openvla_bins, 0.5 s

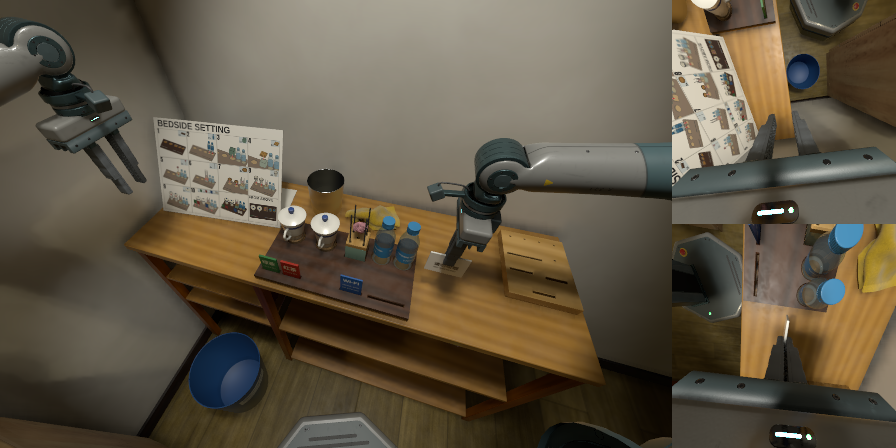R 265 81 621, 0 67 74, 30 -71 64, 3. L -455 -92 595, 0 67 74, -30 71 -64, 30. Base. Camera 657, 0 -67 -74

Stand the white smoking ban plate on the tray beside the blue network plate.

48 158 124 128 128 128 0 128 128 128 128 128 128 59 128 128 128
